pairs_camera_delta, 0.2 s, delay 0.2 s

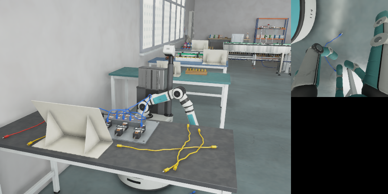R 445 574 2167, -1 96 28, 54 25 -81, 26, tips 0 -21 133, 113 -37 129, 12 17 133, -12 17 132, -113 -37 129. Base. Camera 1499, 1 -96 -29

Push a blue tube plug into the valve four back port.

position x=+0 y=+12 z=+4 grip=+1 thumb thumb_x=+0 thumb_y=-1 thumb_z=+0 index index_x=+0 index_y=+0 index_z=+0 middle middle_x=+0 middle_y=-1 middle_z=+0 ring ring_x=+0 ring_y=+0 ring_z=+0 little little_x=+0 little_y=+0 little_z=+0 | base forward=+0 left=+0 turn_left=+0.0
